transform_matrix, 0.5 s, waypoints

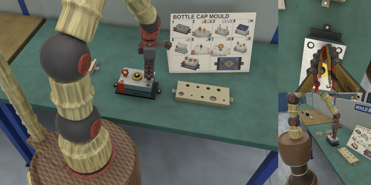R 507 80 980, 0 0 -100, -80 -61 0, 7. Base. Camera -203 -402 1807, 53 40 -75, 59 -81 -2
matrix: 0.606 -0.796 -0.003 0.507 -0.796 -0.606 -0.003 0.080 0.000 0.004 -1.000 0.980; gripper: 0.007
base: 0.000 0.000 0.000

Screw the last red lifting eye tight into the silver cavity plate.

matrix: -0.467 -0.884 -0.003 0.506 -0.884 0.467 -0.003 0.079 0.004 0.001 -1.000 0.980; gripper: 0.000
base: 0.001 0.000 0.000
